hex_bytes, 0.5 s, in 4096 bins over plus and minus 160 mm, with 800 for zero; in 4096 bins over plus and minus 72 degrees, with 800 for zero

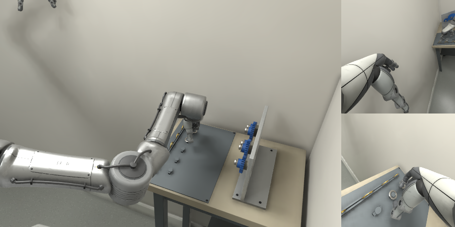R 74 726 863, 4 100 -5, 5 5 100, 26, tips 15 21 122, 17 81 124, 7 47 80, -11 43 71. L -526 307 1158, 0 100 0, -87 0 -50, 104, tips 9 10 133, 25 -112 135, 6 -113 135, -11 -113 131. Base. Camera 758, 0 58 81, 100 0 0

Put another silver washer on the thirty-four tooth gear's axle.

81D81F82F7D782880CBEA800800800800800800800800800800800800800801800800800800000800800800800800800800800800800800800800800800
